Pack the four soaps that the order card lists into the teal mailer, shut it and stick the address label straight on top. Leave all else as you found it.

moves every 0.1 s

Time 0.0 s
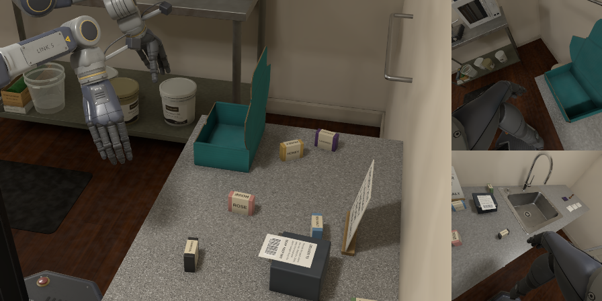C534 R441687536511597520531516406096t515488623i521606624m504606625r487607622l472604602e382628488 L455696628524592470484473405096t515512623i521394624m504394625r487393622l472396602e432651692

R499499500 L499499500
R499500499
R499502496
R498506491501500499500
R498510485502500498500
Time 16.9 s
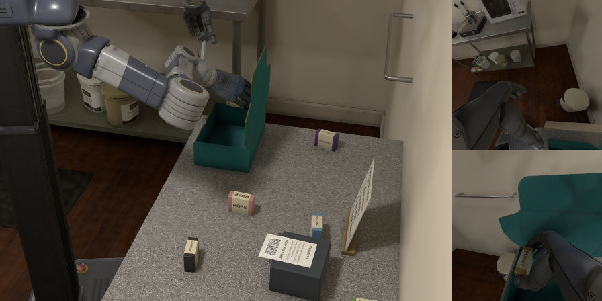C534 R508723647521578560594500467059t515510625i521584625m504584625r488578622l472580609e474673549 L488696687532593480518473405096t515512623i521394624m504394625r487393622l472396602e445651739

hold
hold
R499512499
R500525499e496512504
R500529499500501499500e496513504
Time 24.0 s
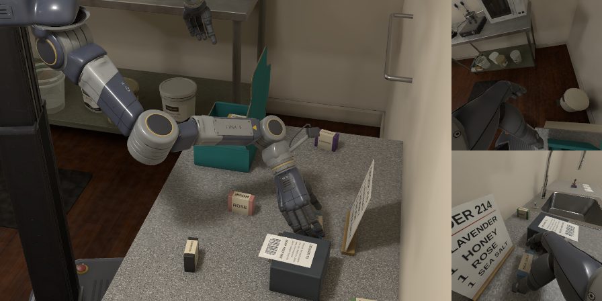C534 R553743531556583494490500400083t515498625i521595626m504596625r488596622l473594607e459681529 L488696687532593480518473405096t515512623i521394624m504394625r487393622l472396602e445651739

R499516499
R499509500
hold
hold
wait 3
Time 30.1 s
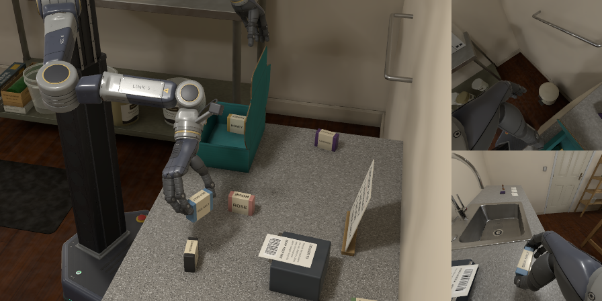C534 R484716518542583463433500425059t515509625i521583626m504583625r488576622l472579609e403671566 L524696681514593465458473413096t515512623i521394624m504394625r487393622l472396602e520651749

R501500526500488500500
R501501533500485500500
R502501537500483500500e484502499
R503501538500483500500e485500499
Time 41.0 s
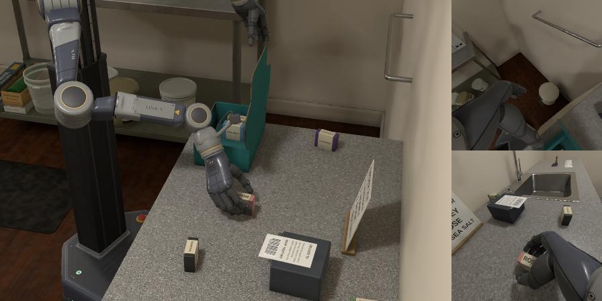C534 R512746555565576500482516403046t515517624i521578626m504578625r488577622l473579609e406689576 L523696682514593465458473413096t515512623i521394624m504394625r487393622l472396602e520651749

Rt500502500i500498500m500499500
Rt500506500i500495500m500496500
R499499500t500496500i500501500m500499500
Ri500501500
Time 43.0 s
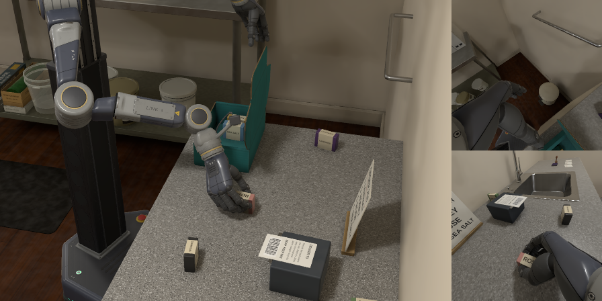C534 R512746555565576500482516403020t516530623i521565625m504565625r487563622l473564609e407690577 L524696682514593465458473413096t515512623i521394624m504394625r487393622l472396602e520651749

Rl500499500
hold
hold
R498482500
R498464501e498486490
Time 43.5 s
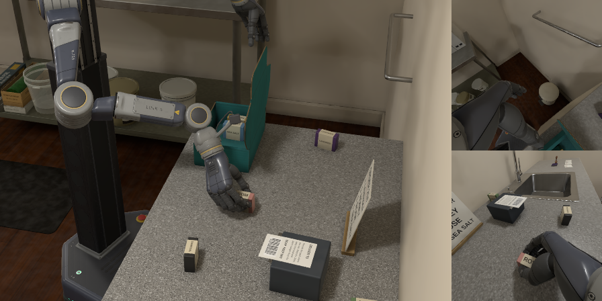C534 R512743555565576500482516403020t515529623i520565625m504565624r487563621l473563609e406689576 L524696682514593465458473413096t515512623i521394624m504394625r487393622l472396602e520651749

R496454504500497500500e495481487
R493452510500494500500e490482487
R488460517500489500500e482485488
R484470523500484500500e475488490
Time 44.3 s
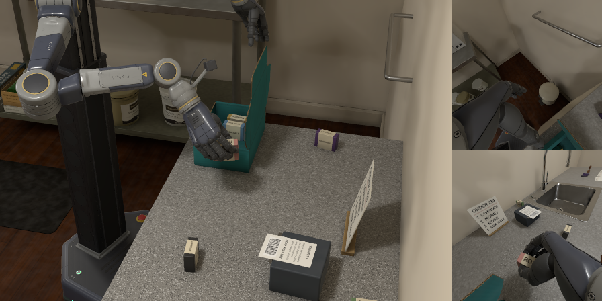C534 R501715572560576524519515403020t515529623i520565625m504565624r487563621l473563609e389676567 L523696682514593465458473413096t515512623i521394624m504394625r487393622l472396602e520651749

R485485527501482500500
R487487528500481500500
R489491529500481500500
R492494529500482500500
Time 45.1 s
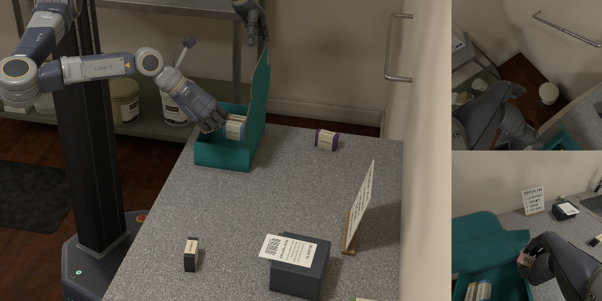C534 R493710599538576552568516428020t515529623i520565625m504565624r487563621l473563609e381667565 L524696681514593465458473413096t515512623i521394624m504394625r487393622l472396602e520651749

R502511533501482500500t499511498i500492498e515495497
R504512534501482500500
R504513534500482500500
R504514534500482500500
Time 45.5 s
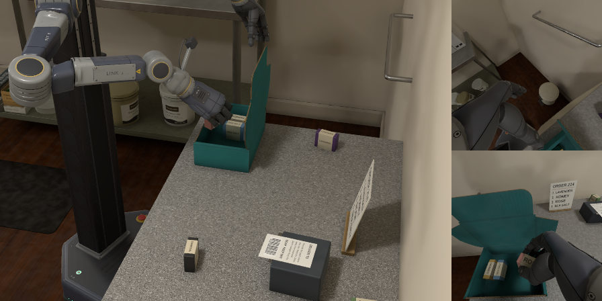C534 R495715615521576561585516450020t515529624i521565625m504565624r487563621l473563609e389666564 L524696681514593465458473413096t515512623i521394624m504394625r487393622l472396602e520651749

R505514534500482500500e527500501
R504514534500483500500e528501502
R503512529500485500500e524503503
R502509523500488500500
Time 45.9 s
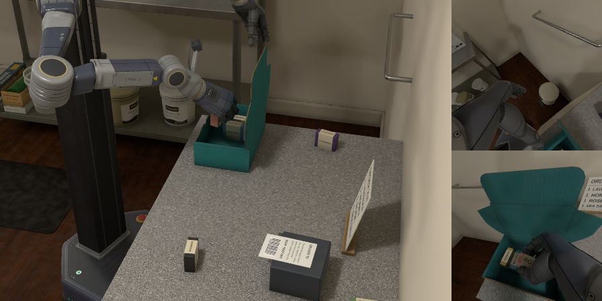C534 R496722629504576565595516474020t515529624i521565625m504565624r487563621l473563609e400667565 L524696682514593465458473413096t515512623i521394624m504394625r487393622l472396602e520651749

R501504513499493500500
hold
hold
hold
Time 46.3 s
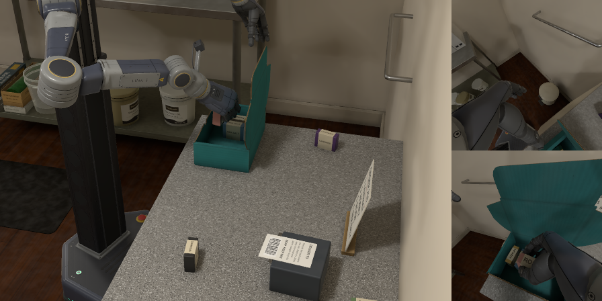C534 R497723632500576565597516480020t515529624i521565625m504565624r487563621l473563609e403668565 L524696682514593465458473413096t515512623i521394624m504394625r487393622l472396602e520651749

R498512499
R498525499
R498529500e499515505
R498528500e501513505
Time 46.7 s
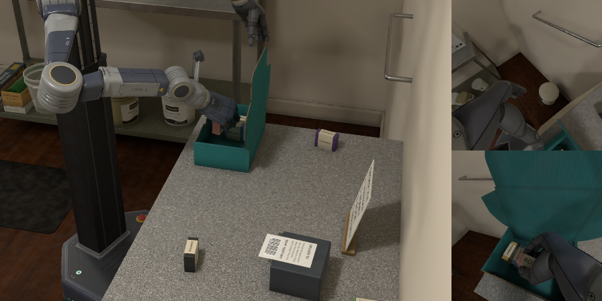C534 R496732632500576565597516480020t515529624i521565625m504565624r487563621l473563609e403673567 L524696682514593465458473413096t515512623i521394624m504394625r487393622l472396602e520651749

R498526501e501514506
R499524501e501514506
R499520500500501499500e502511505
R499515500
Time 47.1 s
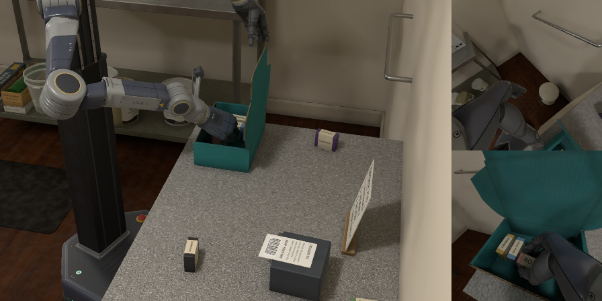C534 R496743632501576565597516480020t515529624i521565625m504565624r487563621l473563609e403678569 L524696682514593465458473413096t515512623i521394624m504394625r487393622l472396602e520651749

R499507500500500500500
hold
hold
R499500500t500509498i500494499r500499500
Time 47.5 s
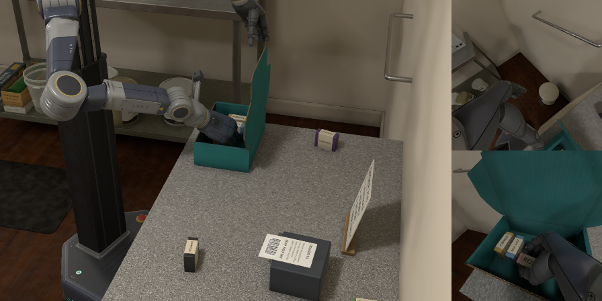C534 R496745632501576565597516480020t515529624i521565625m504565624r487562621l473563609e403679570 L524696682514593465458473413096t515512623i521394624m504394625r487393622l472396602e520651749

Rt500503499i500498499m500499500
Rt500499500i500501500m500501500r500501500l500501500
Rt500498500i500502500m500502500r500502500l500503500
Rt500497500i500504500m500504500r500504500l500504500
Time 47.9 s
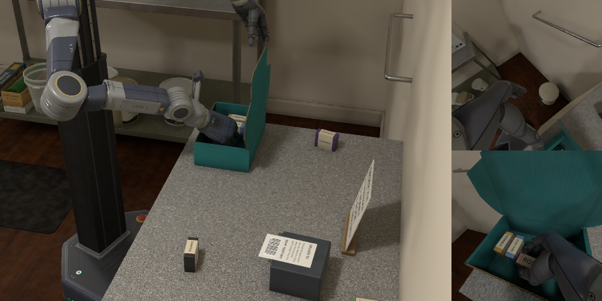C534 R496745632501576565597516480023t515527624i521566625m504565624r487564621l473564609e403679570 L524696682514593465458473413096t515512623i521394624m504394625r487393622l472396602e520651749

Rt500496500i500504500m500504500r500504500l500505500
Rr500503500l500503500
Rt500498500r500504500l500503500
Rr500504500l500506500
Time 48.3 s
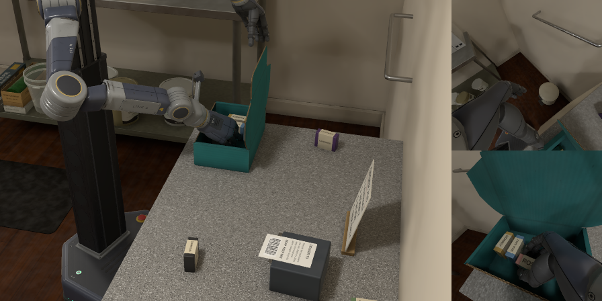C534 R496745632501576565597516480031t515523624i521570625m504569624r487568621l473569609e403679570 L524696682514593465458473413096t515512623i521394624m504394625r487393622l472396602e520651749

Ri500501500m500501501l500505500
hold
hold
R499483501t500501500i500499500m500499500r500499500l500499500
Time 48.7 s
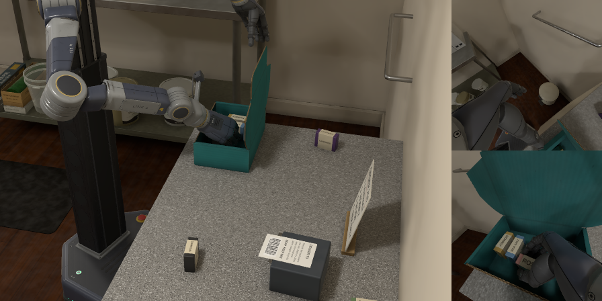C534 R496745632501576565597516480032t515523624i521571625m504570625r487571621l473573609e403679570 L524696682514593465458473413096t515512623i521394624m504394625r487393622l472396602e520651749

R499465501
R498455500e499476490
R497453498500501500500e498473490
R492463489499507499500
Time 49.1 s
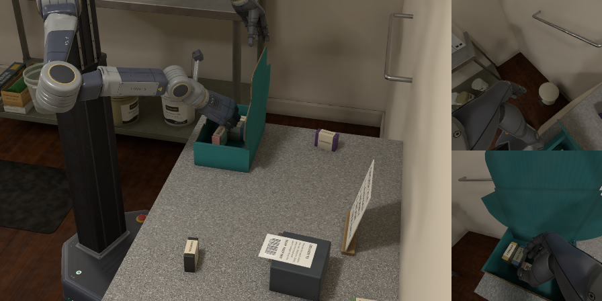C534 R496727631502576565596516479030t515524624i521570625m504569625r487570621l472572609e402670566 L524696682514593465458473413096t515512623i521394624m504394625r487393622l472396602e520651749

R487477478499513498500
R483490472499516498500
R482499470499517498500
R482503470499517498500
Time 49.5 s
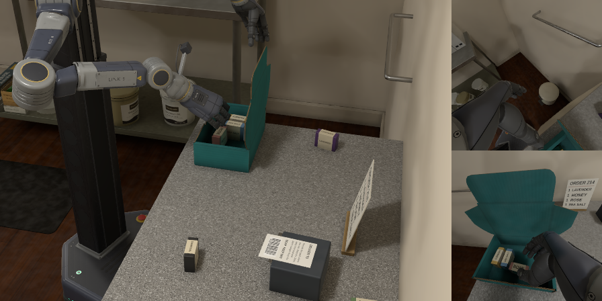C534 R491721621516577561591513460030t515524624i521570625m504569625r487570621l472572609e386670565 L524696682514593465458473413096t515512623i521394624m504394625r487393622l472396602e520651749

R484502470498517498500e465516510
R487498471498517499500e471515511
R491493473498517499500e477515511
R495487474498518498500e485514511
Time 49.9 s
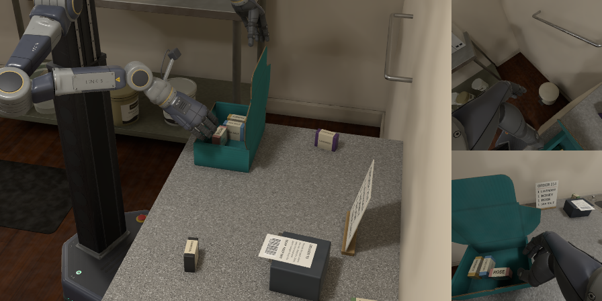C534 R485720606536578551575509434030t515524624i521570625m504569625r487570621l472572609e372677571 L523696682514593465458473413096t515512623i521394624m504394625r487393622l472396602e520651749

R497482474498518498500
R499480474498517498500
R501480475498517498500
R503481474498517498500
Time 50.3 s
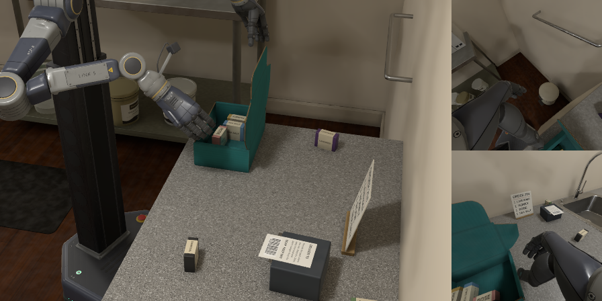C534 R485712593551578537554505416030t515524624i521570625m504569625r487570621l472572609e370682574 L523696682514593465458473413096t515512623i521394624m504394625r487393622l472396602e520651749

R504482473498517498500e511505499
R504483472498518498500e514502497
R503484473498517498500
R503486478499514498500
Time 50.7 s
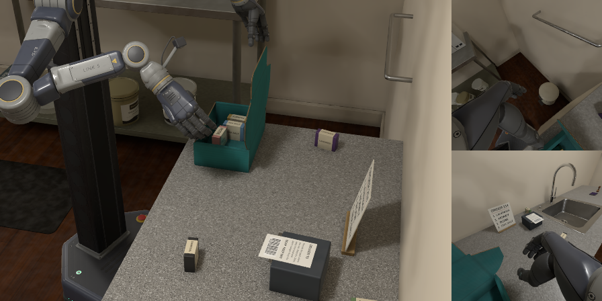C534 R488705580560577520530501405030t515524624i521570625m504569625r487570621l472572609e375684573 L524696681514593465458473413096t515512623i521394624m504394625r487393622l472396602e520651749

R502489483499511499500
R501494491499507500500
R500498498
hold
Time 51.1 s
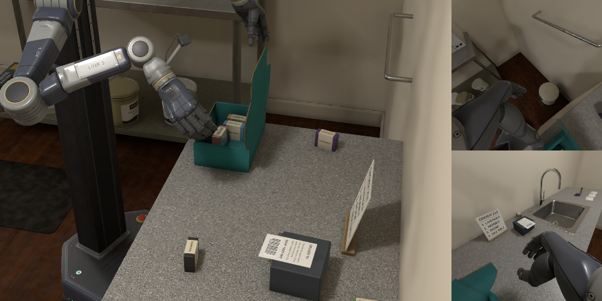C534 R489702575563577512519500402030t515524624i521570625m504569625r487570621l472572609e379684573 L524696681514593465458473413096t515512623i521394624m504394625r487393622l472396602e520651749

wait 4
R499500501
hold
hold
L510500500499505498500t500496501i500504501m500504500r500504500l500503502e498490510
Re501498499 L522501500498511497500t500492501i500508501m500505500r500507500l500505503e493483519
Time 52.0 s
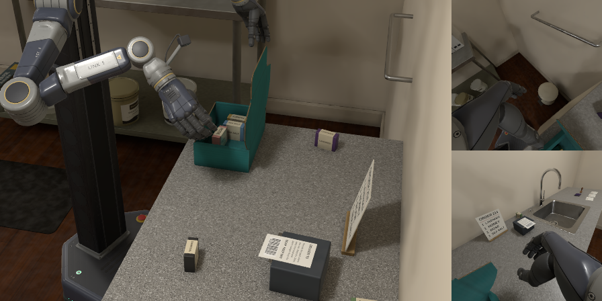C534 R488702575563577512519500402030t515524624i521570625m504569625r487570621l472572609e379685573 L525696681514592464455473415096t515511623i521396625m504395625r487394622l472396603e520649750

L530501501497514496500t500490503i500506502m500505500r500507500e491489523
L534502500496516495500t500496500i500503500r500502500l500502501e489496524
L533504498496517495500t500498500i500503500m500505500r500504500l500503501
L532505495496517495500t500499499i500502499m500505500e490513517
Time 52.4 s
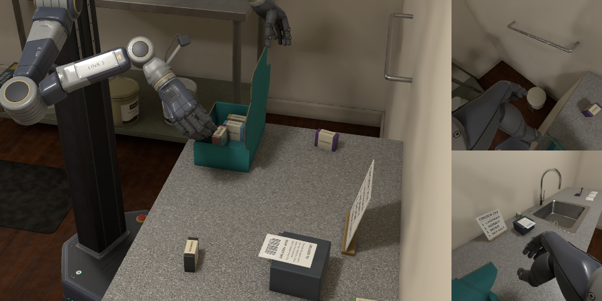C534 R488702575563577512519500402030t515524624i521570625m504569625r487570621l472572609e378684573 L540697680510589456435473429086t515503625i521403626m504400625r488401622l472402606e515647760

L530508490496517495500t500494501i500501500m500502500e493515512
L528510487496517494500t500481501i500508501m500505500l500498499e496513504
L525511483497517494500t500501500i500501500m500501500
L523511479496517495500
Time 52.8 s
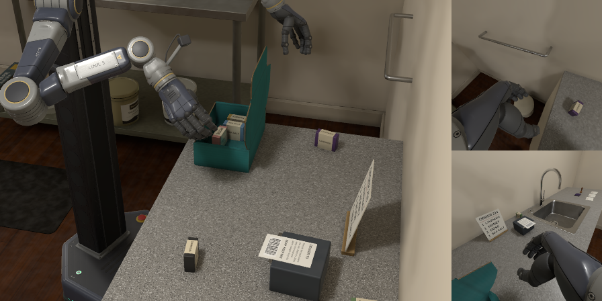C534 R489702575563577512519500402030t515524624i521570625m504569625r487570621l472572609e379684573 L552702674504586450417475451070t515492626i521408626m504406625r488403622l473406607e513653763

L522513477496517495500i500496499
L521514477496516495500e503512492
L521514477496516495500e504510490
L522514476496517495500e505510488
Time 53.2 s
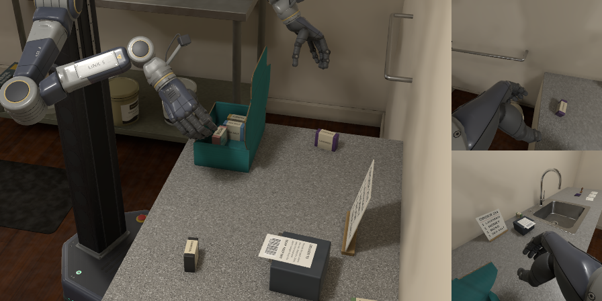C534 R489702575563577512519500402030t515524624i521570625m504569625r487570621l472572609e379684573 L562708664496583445405479475082t515502625i521404625m504405625r488403622l473406607e514658760

L521515476496517495500e505513486
L520515476496517494500e506511484
L517516475496517494500
R499499501 L513516475496516495500
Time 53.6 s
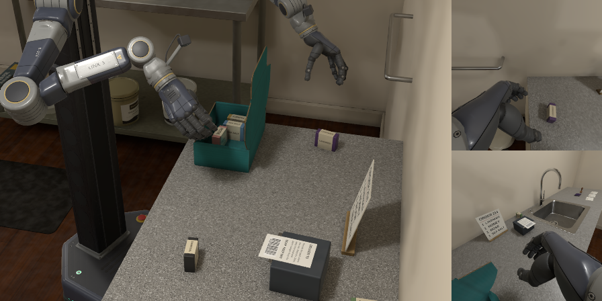C534 R489702575563577512519500402030t515524624i521570625m504569625r487570621l472572609e379684573 L571714652488581443401487502082t515502625i521404625m504405625r488403622l473406607e517663754

L507518475496516495500
L502519474496517495500
L497521474496517495500
L494522475496516495500
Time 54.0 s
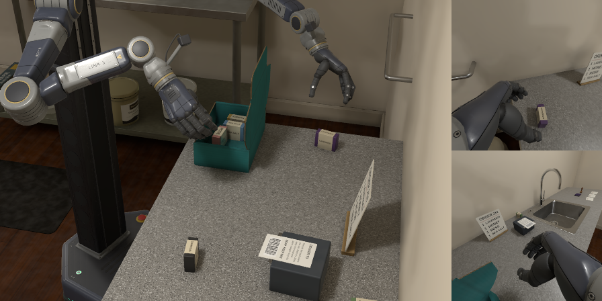C534 R489702575563577512519500402030t515524624i521570625m504569625r487570621l472572609e379684573 L573723641478579442404494528082t515502625i521404625m504404625r488403622l473406607e518670745

L493519479497514496500
L494514484498511497500
L496508491499506498500
hold
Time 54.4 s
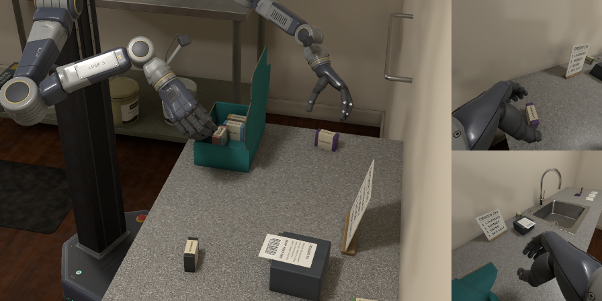C534 R489702575563577512519500402030t515524624i521570625m504569625r487570621l472572609e379684573 L571730634472578444410499544082t515502625i521404625m504404625r488403622l473406607e516679738

hold
hold
hold
hold
L498498500
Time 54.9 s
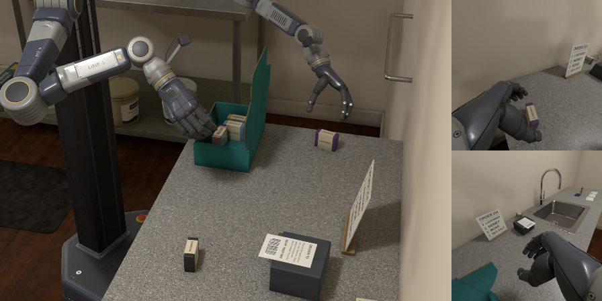C534 R489702575563577512519500402030t515524624i521570625m504569625r487570621l472572609e379684573 L571730634472578444410500544082t515502625i521404625m504404625r488403622l473406607e516679738

L497498501
hold
hold
L499499500
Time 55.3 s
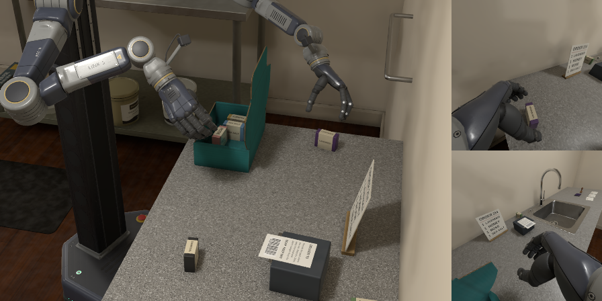C534 R489702575563577512519500402030t515524624i521570625m504569625r487570621l472572609e379684573 L570729634472578444410500544082t515502625i521404625m504404625r488403622l473406607e516679738

L499501499
L501511493500502500500
L503521487499504500500
L502526486500504500500
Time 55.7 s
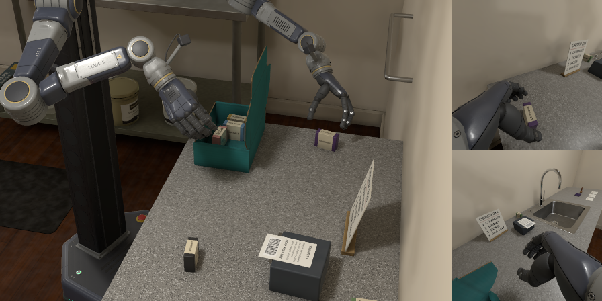C534 R489702575563577512519500402030t515524624i521570625m504569625r487570621l472572609e379684573 L571736630470577444412500547082t515502625i521404625m504404625r488403622l473406607e515682733

L501526490500503499500e496510475
L500522495e496508482
L499518500500500500500
L498510502
